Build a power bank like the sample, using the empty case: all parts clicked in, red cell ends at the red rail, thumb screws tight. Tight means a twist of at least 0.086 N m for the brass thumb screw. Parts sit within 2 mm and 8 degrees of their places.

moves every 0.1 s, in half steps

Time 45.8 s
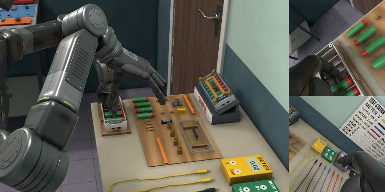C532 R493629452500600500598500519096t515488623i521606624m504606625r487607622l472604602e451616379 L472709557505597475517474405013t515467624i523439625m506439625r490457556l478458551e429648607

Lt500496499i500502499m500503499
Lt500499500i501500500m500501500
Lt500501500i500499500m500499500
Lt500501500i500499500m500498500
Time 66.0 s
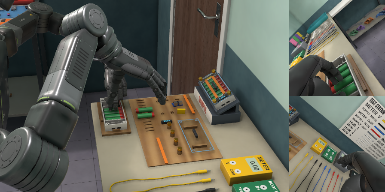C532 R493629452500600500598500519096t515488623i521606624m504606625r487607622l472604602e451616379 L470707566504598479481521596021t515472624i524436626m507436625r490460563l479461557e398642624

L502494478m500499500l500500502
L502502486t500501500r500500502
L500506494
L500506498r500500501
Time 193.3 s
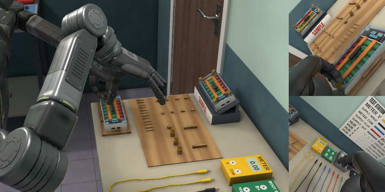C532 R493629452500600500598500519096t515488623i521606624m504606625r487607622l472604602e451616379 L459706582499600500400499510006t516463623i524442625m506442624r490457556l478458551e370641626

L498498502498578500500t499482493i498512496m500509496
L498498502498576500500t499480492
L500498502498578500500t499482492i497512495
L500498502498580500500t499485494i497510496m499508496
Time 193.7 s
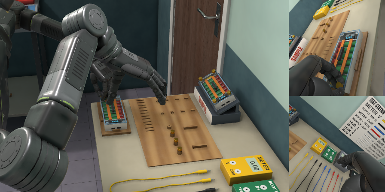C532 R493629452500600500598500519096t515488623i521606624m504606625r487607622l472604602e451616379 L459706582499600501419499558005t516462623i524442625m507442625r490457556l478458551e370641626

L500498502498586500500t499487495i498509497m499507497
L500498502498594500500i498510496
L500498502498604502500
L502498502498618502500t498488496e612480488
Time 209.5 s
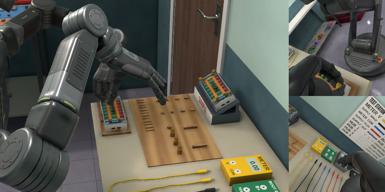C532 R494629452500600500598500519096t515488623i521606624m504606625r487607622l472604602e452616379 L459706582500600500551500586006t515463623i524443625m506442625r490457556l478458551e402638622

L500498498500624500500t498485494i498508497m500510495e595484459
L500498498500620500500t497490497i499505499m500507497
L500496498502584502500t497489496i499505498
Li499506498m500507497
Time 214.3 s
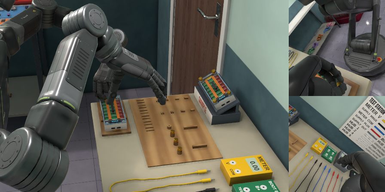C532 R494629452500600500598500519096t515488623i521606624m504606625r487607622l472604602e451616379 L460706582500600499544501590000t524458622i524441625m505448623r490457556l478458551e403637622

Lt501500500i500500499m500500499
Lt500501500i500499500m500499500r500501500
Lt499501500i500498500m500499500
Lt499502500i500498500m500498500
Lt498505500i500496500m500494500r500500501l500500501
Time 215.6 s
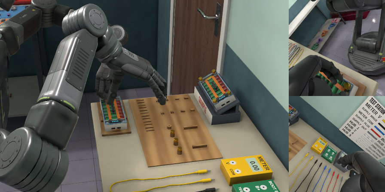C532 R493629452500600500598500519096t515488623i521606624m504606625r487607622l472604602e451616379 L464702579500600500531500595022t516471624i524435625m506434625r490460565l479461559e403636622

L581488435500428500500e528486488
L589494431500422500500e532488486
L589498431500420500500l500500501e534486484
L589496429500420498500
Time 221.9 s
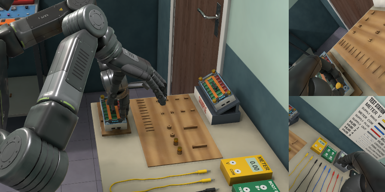C532 R494629452500600500598500519096t515488623i521606624m504606625r487607622l472604602e451616379 L481701543501600500497500400007t515463624i524442625m506442625r490457556l478458551e447618578

L498500502500500502500t501494498
Li499504499
Lt501495499i499503499m500502499r500500501l501501501
L498498500500498500500r500501502
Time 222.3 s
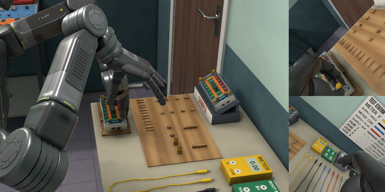C532 R494629452500600500598500519096t515488623i521606624m504606625r487607622l472604602e451616379 L481701543499600500497500400007t515464624i524442625m506441625r490457556l478458551e448618578

L500504502498494500500l500501502
L502510502498490498500t500496499i499502499
L502510504500486498500t500497499m500501499r500500501
L498506502500484500500r500500502l501500501
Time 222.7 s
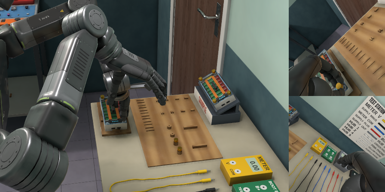C532 R494629452500600500598500519096t515488623i521606624m504606625r487607622l472604602e451616379 L482703543500600499502499400008t515464624i524442625m506441625r490458558l478459553e448619577

L498504502500484500500m500501500
L498504500500486500500t501495498m500502499
L498502502500488500500t501493498i499504499m500503499r500500499
L498502502500492500500r500500498l500500499
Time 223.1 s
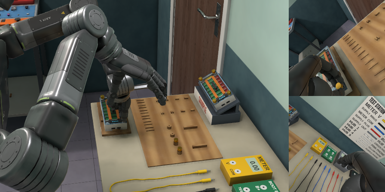C532 R494629452500600500598500519096t515488623i521606624m504606625r487607622l472604602e451616379 L481704543500600500513500401008t515464624i524442625m506441625r490458559l479459554e449621576

Lt501491497i499506498m500504498l500499498
L498500502500498500500r500499498
Lt501492498m500504499
L498498500i499505499r499499498l500500499
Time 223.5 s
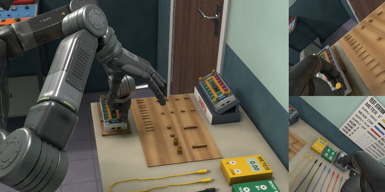C532 R494629452500600500598500519096t515488623i521606624m504606625r487607622l472604602e451616379 L482705543500600500515500401007t515464624i524442625m506442625r490457557l478458552e449622576

hold
L498498500500498498500i499504499
L498500502500494498500t500495499i499503499m500503499
L498502502498492500500t500497499m500502499r500501501l501500501
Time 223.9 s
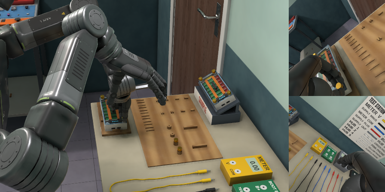C532 R494629452500600500598500519096t515488623i521606624m504606625r487607622l472604602e451616379 L482704543500600500517500401007t515464624i524442626m506442625r489457556l478458551e449622576

L498502502498490500500i499502499m500501499r500501502l501501502
L498502502500490500500r500501503l501501503
L498502500500490500500t501498499i500502499m500501500r500501503
L498502500500492500500t501496499l500501502
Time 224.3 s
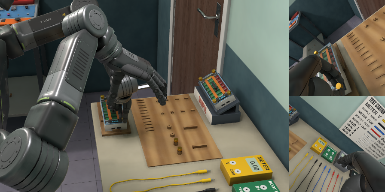C532 R494629452500600500598500519096t515488623i521606624m504606625r487607622l472604602e451616379 L482705543500600500523500403008t515465624i524442625m506441625r490458559l479459554e450623576

Lt501495499i500503499m500502499
Lt501493498i499504499m500504498r500500499l500500499
Lr500499498
Lt501494498m500503499l501499498
L498500500500508500500t501495499
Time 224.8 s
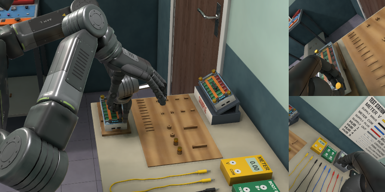C532 R494629452500600500598500519096t515488623i521606624m504606625r487607622l472604602e451616379 L482705543500600500525500403007t515464624i524442625m506441625r490458559l478460553e450623576

L498498500500548500500e492478506
L498498502500594500500t501493498r500499499
L496498502500626500500m500504499r500499498l500499499
L496498502500632500500t500494498m500503499e457466559
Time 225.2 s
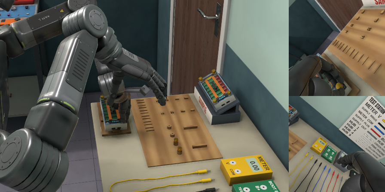C532 R494629452500600500598500519096t515488623i521606624m504606625r487607622l472604602e451616379 L481705543500600500474500403007t516464624i524442625m506441625r490457557l479459552e447619580

L494500502500634500500t500496499i499503499m500502499r500501500e445482581
Re502502502 L494500502500632500500t500496499r500501501l500501501e431510603
L494500502498634500500t500497499r500501502l501501502e414534619
L496498504498632498500t500497499
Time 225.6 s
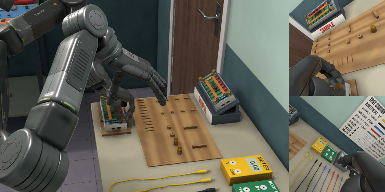C532 R494629452500600500598500519096t515488623i521606624m504606625r487607622l472604602e451616379 L481705543499600500409499460008t516464624i524442625m506441625r490458558l478459553e434619598

L496498504498624498500t500496499
L496500504500616498500t500494498e429484551
L498500504500592500500t500493498i499505498m500503499r500499499l500500499
L498498502498564500500r500499498l500499498
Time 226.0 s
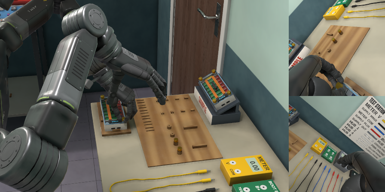C532 R493629452500600500598500519096t515488623i521606624m504606625r487607622l472604602e451616379 L481705543500600501404500529007t516464624i524441626m506441625r490458559l479459553e421617609

L498500502498544500500t500493498i499506498m500505499
L498500502498536500500t500491497i499506498m499505498r500499498
L498498502500534500500t501491497l500500499e508464476
L498498502500532500500t501492498m500505498e506478484
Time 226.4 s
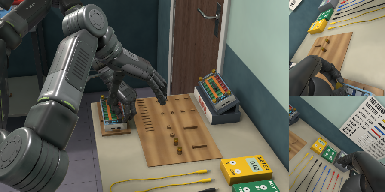C532 R494629452500600500598500519096t515488623i521606624m504606625r487607622l472604602e451616379 L481706544500600500418500557007t516463624i524442625m506441625r490457557l478458552e421610606

L500498504500532500500e502502498
L500498502500534500500
L500500502500544500500m500504498e485582544
L500500502500554500500t499495498i499504499m500502499
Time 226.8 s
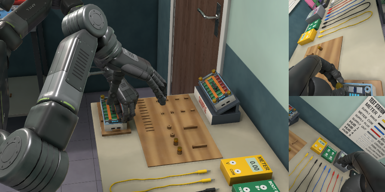C532 R493629452500600500598500519096t515488623i521606624m504606625r487607622l472604602e451616379 L481705544500600500433500574007t516464624i524442625m506442625r490457556l478458551e420616609

L498498504500560500500t499497499i500502500m500501500r500501501l501500501
L498498502500562500500t499498499r500501502l501501502
L500500502500576500500t499497499i499504498m500502499r500501503
L500500502500598500500i499504499l500501502e548550475
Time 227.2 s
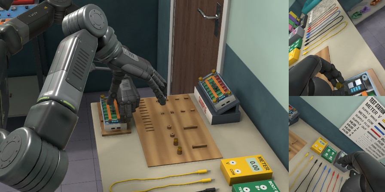C532 R494629452500600500598500519096t515488623i521606624m504606625r487607622l472604602e451616379 L481705544500600500467500594008t516464624i524441626m506441625r490458558l479459552e420631613

L500500502500616500500t499498499i499503499
L502498500500626500500t500494499i499505499m500504499e583526435
L502500500500632500500t500493498i499506498m500505498r500500499l500499499
L500498500500634500500t501492498r499499498l500499498e587508409
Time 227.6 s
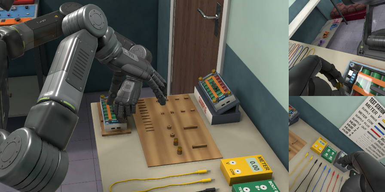C532 R494629452500600500598500519096t515488623i521606624m504606625r487607622l472604602e451616379 L481705544500600500542500591007t515464624i524442626m506441625r490458559l478460554e435637602

L500500500500632500500t500494498i499504498m500504498
L500498500502632498500t500496499i499503499m500502499e563492411
L500498500502634498500t500497499l501500500
L500498500502634498500t500496499r500501501l501500501e539484431
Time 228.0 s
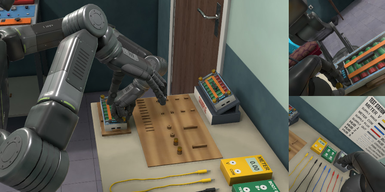C532 R494629452500600500598500519096t515488623i521606624m504606625r487607622l472604602e451616379 L482705544500600499599500514008t515464624i524442625m506441625r489457557l478459552e447637586

L498500498502612500500
L498498500502566500500
hold
hold
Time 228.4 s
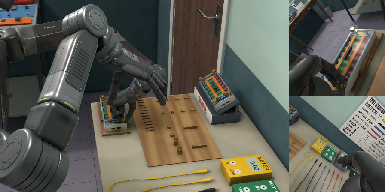C532 R494629452500600500598500519096t515488623i521606624m504606625r487607622l472604602e451616379 L482705543500600500593500463008t516464624i524442625m506441625r490458558l479459553e450636579

Lt500496499
Lt500497499i499502499m500501500r500500501l500501501
hold
Lr500500501
L500498504i499503499m500502499l501500501
Lt500495499i499504499m500503499
Lt500494498r500500499l501499499
Lr500500498
Lt500495499l500499498
Lt500496499i500503499m500502499l500500499
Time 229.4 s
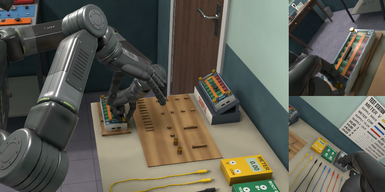C532 R494629452500600500598500519096t515488623i521606624m504606625r487607622l472604602e451616379 L482705543500600500593500464008t515464624i523442625m506441625r490458559l479459553e450636579

L498498502500494500500t500499500i500501500m500501500r500500501l500500501
L498498502500484500500t500501500i500499500m500499500
L498498504500446500500i500499500m500499500e492504516
L498496504500406500500t500502500i500498500m500498500
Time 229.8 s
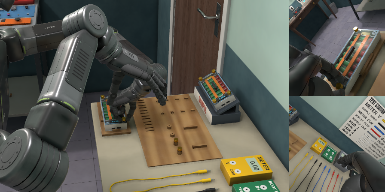C532 R494629452500600500598500519096t515488623i521606624m504606625r487607622l472604602e451616379 L482705544500600500597500477010t515466625i524441626m506440625r490458559l478459554e450636581

L498496504500378500500t500502500i500497500m500497500e467510558
L498498504498370500500t500503500i500496500m500497500
L496498504498368498500e439502587
L496498502498366500500t500502500r500501501l500501501
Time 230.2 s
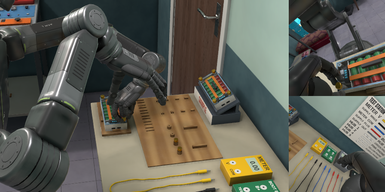C532 R494629452500600500598500519096t515488623i521606624m504606625r487607622l472604602e451616379 L482705544500600501582500557017t515468624i524437626m506436626r490458559l478459554e442638593

L494496502498366500500r500500502l501501502e419488589
L494496500498368500500t500501500r500502503l501502503
L494496500498372498500t500501500r500502503l501501504e413472571
L496496498498380498500r500501503l500501502
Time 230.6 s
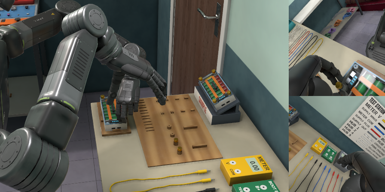C532 R493629452500600500598500519096t515488623i521606624m504606625r487607622l472604602e451616379 L481705545500600501509499600018t515469624i524436626m506436626r490460563l479461557e426635609

L496496498498398498500l500500502
L496496496498422498500r500500502e468456514
L498498498498440498500
L498498498500446500500r500500501
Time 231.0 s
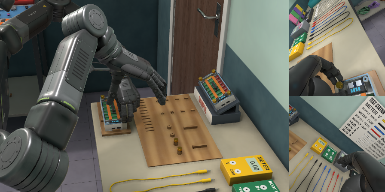C532 R493629452500600500598500519096t515488623i521606624m504606625r487607622l472604602e452616379 L481705545500600501457499590019t515470624i524436626m506436626r490460565l479461559e418626613

L498496498500448500500e504426476
L496496498500450500500e510430470
L494496498500452500500e504462484
L494500496498454500500e496512506
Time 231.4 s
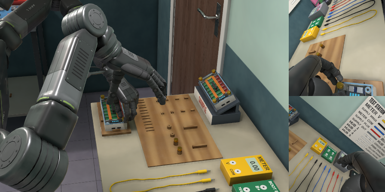C532 R493629452500600500598500519096t515488623i521606624m504606625r487607622l472604602e451616379 L481705544499600501427499568019t515470624i524436626m506436626r490460565l479461559e419615609

L498498498498454500500e488542524
L500498500500454500500e492556524
Re500500500 L500496502500454498500e496558518
L498500500502434500500e508574512
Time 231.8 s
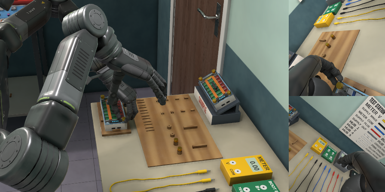C532 R493629452500600500598500519096t515488623i521606624m504606625r487607622l472604602e451616379 L481705544499600500410499543019t515470624i524436626m506436626r490460565l479461559e417624613

L500496498500406500500
L500498496500384500500
L500498496500372498500
L500498496502370500500e601510415
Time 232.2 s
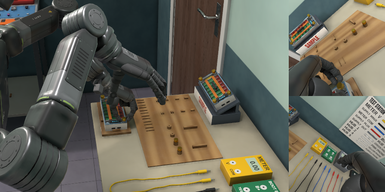C532 R493629452500600500598500519096t515488623i521606624m504606625r487607622l472604602e451616379 L481705544500600499404499473019t515470624i524436626m506436626r490460565l479461559e428634608

L500498496502370500500e597504405
L500498496502368500500e587500401
L498498498502368502500e573480399
L498500498502370504500e559452399
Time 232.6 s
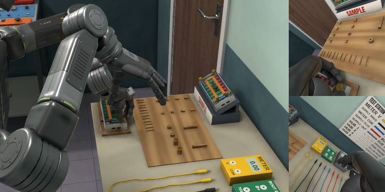C532 R494629452500600500598500519096t515488623i521606624m504606625r487607622l472604602e451616379 L482705543501600499449499414019t515470624i524436626m506436626r490460565l479461559e444634590

L500500500502368502500e545444407
L500500500502398502500e527464436
L500498500500446502500
hold
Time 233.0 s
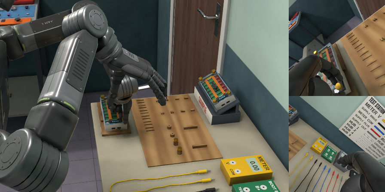C532 R494629452500600500598500519096t515488623i521606624m504606625r487607622l472604602e451616379 L482706543500600500524500403019t515470624i524436626m506436626r490460565l479461559e450627578

L496498502500496500500
hold
L498498500500500500500
hold
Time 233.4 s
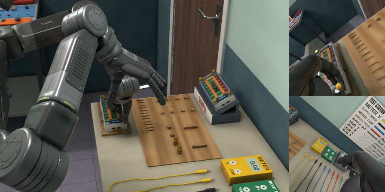C532 R493629452500600500598500519096t515488623i521606624m504606625r487607622l472604602e451616379 L482705543500600500526500403019t515470624i524436626m506436626r490460565l479461559e450627578

Lt500499500i500501500m500501500
Lt500495500i500506500m500506500
hold
Lt500499500i500502500m500501500
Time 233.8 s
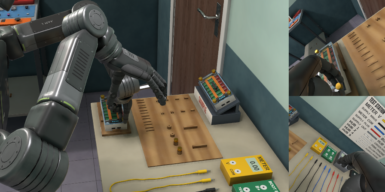C532 R494629452500600500598500519096t515488623i521606624m504606625r487607622l472604602e451616379 L482706543500600500525500403011t515466624i524441626m506440626r490460565l479461559e450627578

Lt501489496i499505498m500505497r500499499l500500499
L498498500500532500500t501485495i498507497m500507496r500500497l501500497
L498498500498578498500t502484494i498508497m500508496r500500497
L496496502498616498500t502481493i498509497m499509496r500500497l501499497e471466540
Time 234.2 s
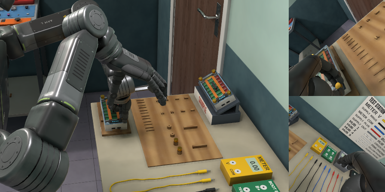C532 R494629452500600500598500519096t515488623i521606624m504606625r487607622l472604602e451616379 L482706543500600500503500400007t515463623i523442625m506441625r490460563l479461557e449625579

L496496502500628498500t502479491i498511496m499511495r500500497
L496496502500632500500t502475489i498512495m499512495r500500497l500500498e449464565
L496496502500632500500t502474488i498513494r500500497l500500498
L496496504500632500500t502475489i498513495r500499497l500499498e417502601
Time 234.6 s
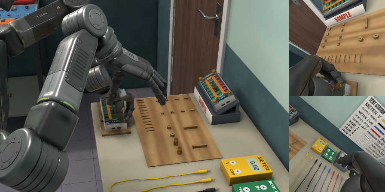C532 R494629452500600500598500519096t515488623i521606624m504606625r487607622l472604602e451616379 L481706543499600499425499434005t516463623i523443625m505443624r490460559l479460554e439619592

L496498504500632498500t501477490i498511495m500510495l500499498
L498496504498628498500t501479492i498511496m501509496r500499498
L498496504498618498500t500482492i498510496m501507496r500499499l500499499e421488559
L498498504498604498500t500484494i498509497m501507497l500499499
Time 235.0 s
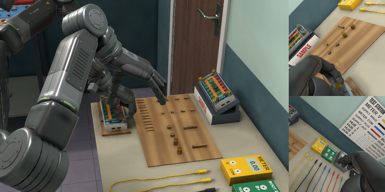C532 R493629452500600500598500519096t515488623i521606624m504606625r487607622l472604602e451616379 L481706543499600500401499513005t516463623i524442625m506442625r490459557l478459552e423620609

L498498504498576498500t499486495i498508497m500506497r499499499
L500498502498550500500r499499499
L500498502500536500500t499487495r500499499
L500498502500532500500i499508497r500499499
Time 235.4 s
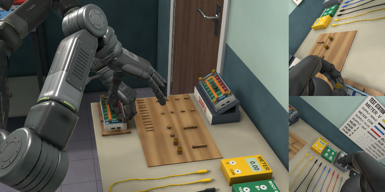C532 R494629452500600500598500519096t515488623i521606624m504606625r487607622l472604602e451616379 L481706544500600500415500552006t516463624i523442625m506442625r490458556l478458551e420614608

L500498502500534500500t499485494e510464476
L500496502500534500500t500483493i498509496m500508496e506480486
L502498502500532498500t500482493
L502498502500538498500i498510497m499509496e485564538
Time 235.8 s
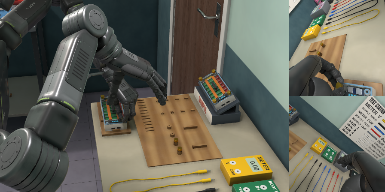C532 R494629452500600500598500519096t515488623i521606624m504606625r487607622l472604602e451616379 L481706544500600500428500570006t516463623i524442625m507442624r490457556l478458551e421610606

L500498502500550500500t500480492i498511496
L498496504500560500500t500479491m499509496
L498496502500564500500t500481492
L500496502500570500500t499483493i498510496m500508496
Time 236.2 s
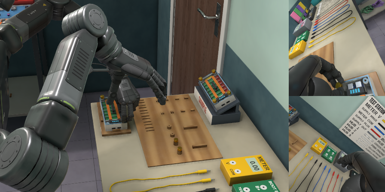C532 R494629452500600500598500519096t515488623i521606624m504606625r487607622l472604602e451616379 L481706544500600500458500591005t515462623i524442625m505442624r490457556l478458551e419627613

L500498502500588500500i498509496
L500498500500608500500t499484494e561544463
L500498500500622500500t499485494i498509497m500508497
L502496498500630500500t500484493m500509496e589520423
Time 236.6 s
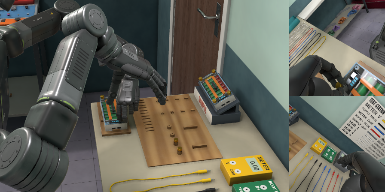C532 R493629452500600500598500519096t515488623i521606624m504606625r487607622l472604602e451616379 L482706544500600500523500597005t515462623i524442625m505442625r490457556l478458551e429636607

L500498498500634500500
L500498498500636500500e581506407
L500498498502634500500
L500496498502634498500e559490413
